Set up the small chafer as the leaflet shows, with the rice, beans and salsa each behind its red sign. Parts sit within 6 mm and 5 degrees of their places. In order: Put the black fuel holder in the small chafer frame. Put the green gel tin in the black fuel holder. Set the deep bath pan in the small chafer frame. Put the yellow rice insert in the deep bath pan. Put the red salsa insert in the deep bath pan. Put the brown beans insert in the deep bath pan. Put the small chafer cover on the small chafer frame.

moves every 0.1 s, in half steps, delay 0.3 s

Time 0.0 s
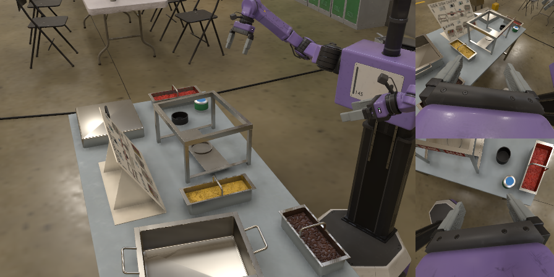C531 R531689758466589469428496569094e616690764 L609671568425545549558507581094e734641544

hold
L498498501501500502500
L491492507504500505500
L478478517508498514500
L462462527516496523500e484510489
L449446535521490534500e478516484
L436434532526484540500e471524479
L429432522532472541500e468532475
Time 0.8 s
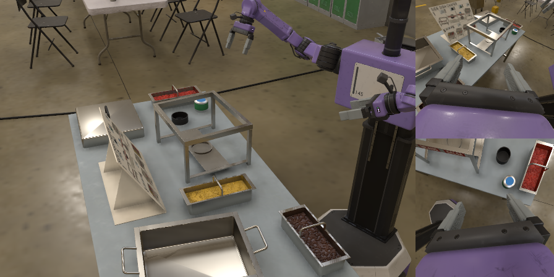C531 R531689758466589469428496569094e616690764 L607669570423540550557507582094e733642543

L427442507534462537500e465542471
L430464488532452525500e464550470
L439496474530446509500e462556471
L453534468527444489500e462562471
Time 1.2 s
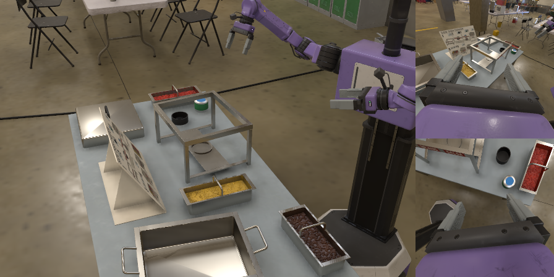C531 R531689758466589469428496569094e616690764 L598661574414519547549506587094e730644541

L472570474522450470500e466566473
L493602485516460452500e469568476
L516622505512472440500e474566480
L534628521508486435500e482560484
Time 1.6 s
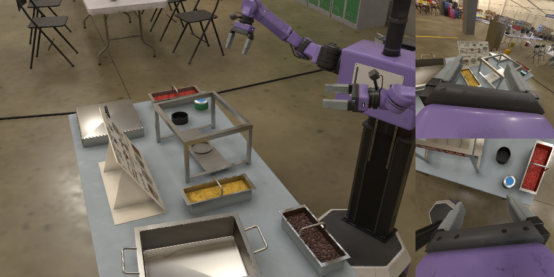C531 R531689758466589469428496569094e616690764 L589659571404508525525494597094e724651537

L547618537506498437500e483552488
L550600542505508445500e488544491
L546576540506510455500e492534493
L535550529504510469500e495522496
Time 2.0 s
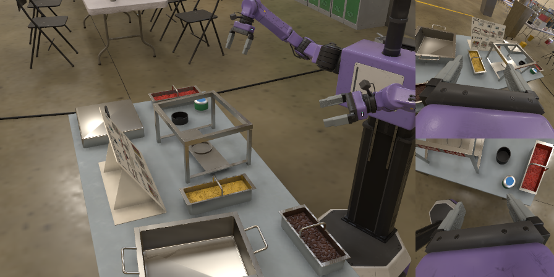C531 R531689758466589469428496569094e616690764 L590676571407534512506483598094e720660534

L522528518
hold
hold
hold
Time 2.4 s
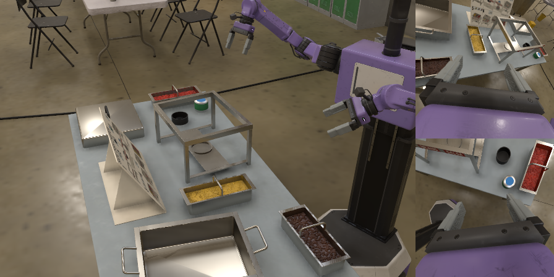C531 R531689758466589469428496569094e616690764 L597687576417553517506479598094e718666533

hold
B500500499
B504500493
B511500481
R500500500 B519499465
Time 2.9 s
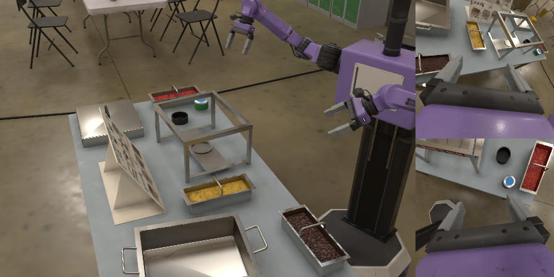C531 R531689758466589469428496569094e616690764 L597688577418555518507479598094e718667532

L493502498 B526499451
R498502501 B533498440
B539498431
B542497423
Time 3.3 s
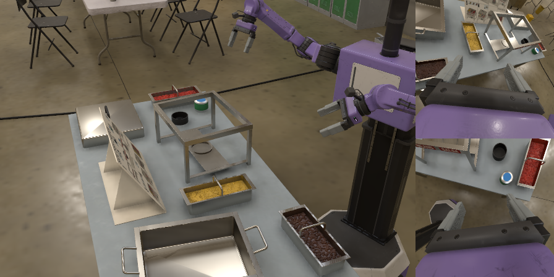C531 R534689765464589472433496574094e619690765 L589688579420555523513479597094e709667528

L497502502 B544497420
R500500503 B545497419
L500500503 B544497422
B541497425
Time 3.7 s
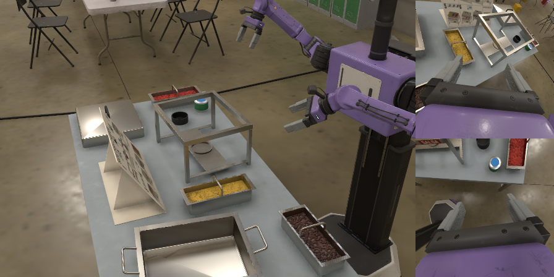C531 R547689784459589481451496587094e630690765 L558688591427555540534479591094e661667514

B536497433
R503500500 B531498445
B524499458
R500500497 L503498498 B517499473
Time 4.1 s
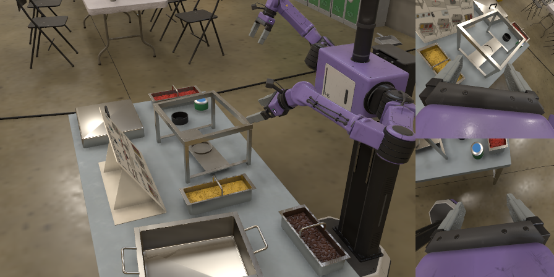C531 R562689800455589490470496595094e640690763 L533688608437555555553479582094e618667511

B508499485
R499498498 L505498496
hold
R502498499
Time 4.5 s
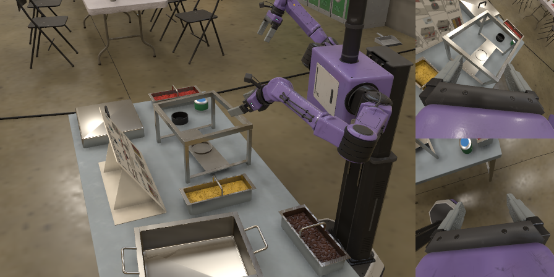C531 R569689805455589493478496597094e643690762 L523688617442555560560479578094e601667513

hold
hold
hold
hold
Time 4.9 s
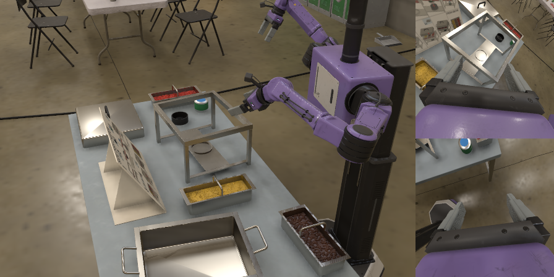C531 R569689805455589494478496598094e643690762 L524688617442555560560479577094e600667513

R484494495 B500500500
R458490492500502500500
R421484486500504500500
R389482478499508498500
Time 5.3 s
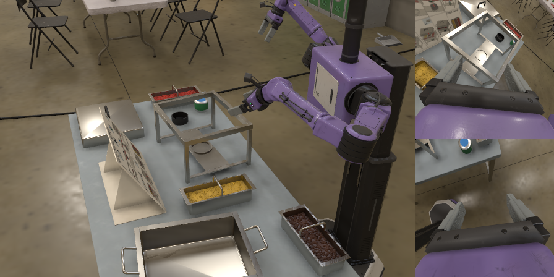C531 R569689805455589494478496598094e644690762 L524688617442555560560479577094e600667513

R365480470499508498500
R352482463499510498500
R346488458500510500500
R344494452500510500500
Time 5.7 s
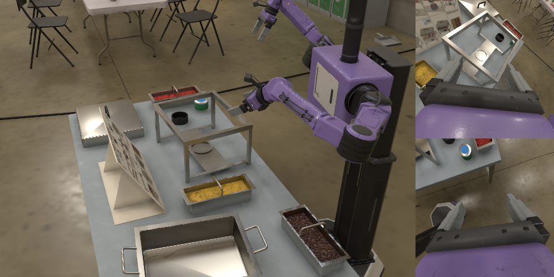C531 R555687802455589494481497598094e635688766 L524688617442555560560479577094e600667513

R345504448500508500500
R346512442498508501500
R351526439498508501500
R356536432498508501500
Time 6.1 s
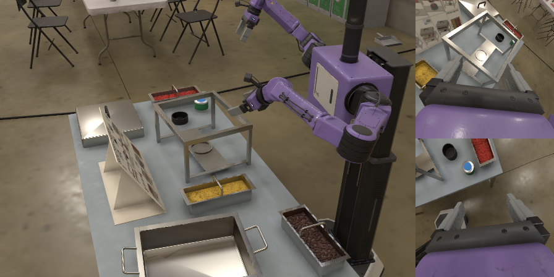C531 R533686795456590496486498599094e619685770 L524688617442555560560479577094e600667513

R362550427501508502500
R370560424501508502500
R377572421500508503500
R385582417498508501500
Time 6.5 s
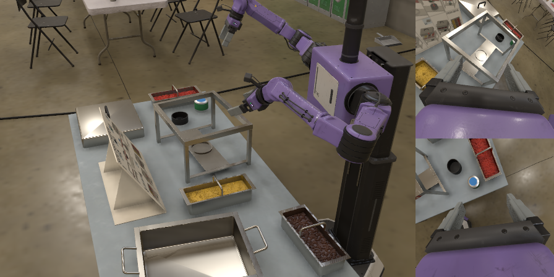C531 R511690786456590497489498599094e607681770 L524688617442555560560479577094e600667513

R394592415
R402600414498506501500
R411608412498506501500
R418612411498508501500
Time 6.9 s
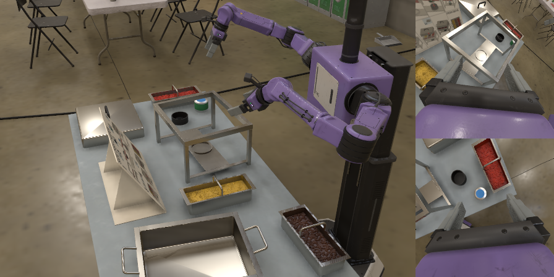C531 R495700776456590499493498600094e600677770 L524688617442555560560479577094e600667513

R427618412
R432622413498506501500
R438628414497506502500
R444630415497506502500
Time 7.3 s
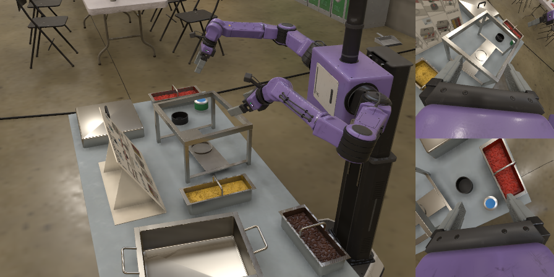C531 R482715763456590500496498600094e591672768 L524688617442555560560479577094e600667513

R448634417498506501500
R452634418498504501500e422518455
R458628426498504501500
R465618436
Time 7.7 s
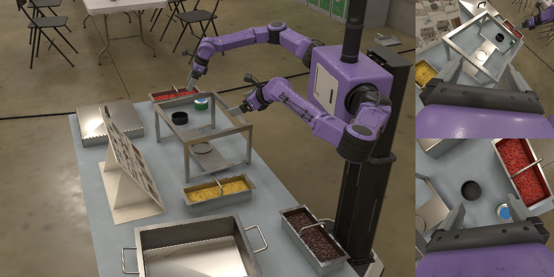C531 R471736749456590501500499600094e577669761 L524688617442555560560479577094e600667513

R472596454498502501500
R479572470
R486546485
hold
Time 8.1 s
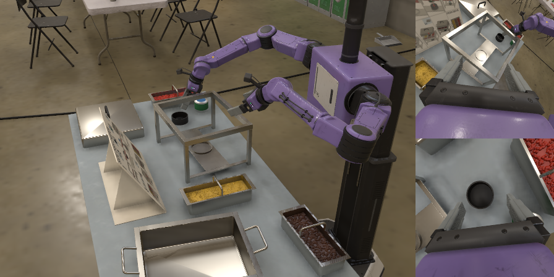C531 R465753739456590501502500600094e566673754 L524688617442555560560479577094e600667513

hold
hold
hold
R496512501
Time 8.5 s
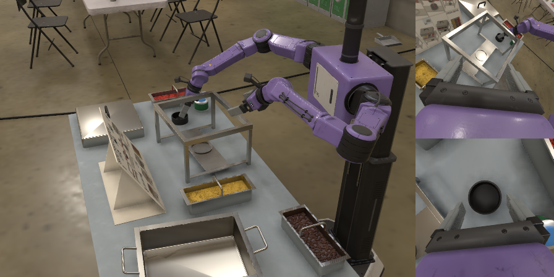C531 R464759737456590501502500600094e563675752 L524688617442555560560479577094e600667513

R490524500500502500500
R484536499
R482544499
R482542499
R483538501
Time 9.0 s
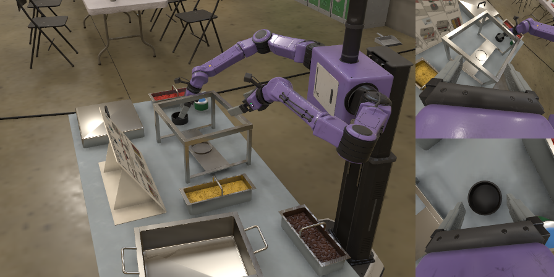C531 R463761737456590501502500600094e561676750 L524688617442555560560479577094e600667513

R488526501500500500500
hold
hold
hold
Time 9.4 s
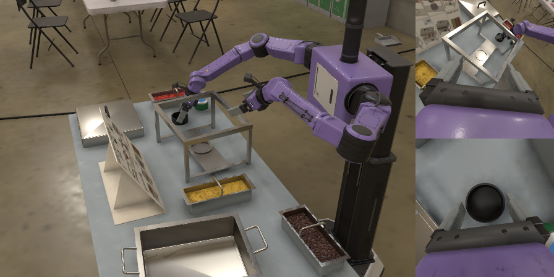C531 R460766737456590501503500600094e559679747 L524688617442555560560479577094e600667513

hold
R500500500500500500475
hold
hold
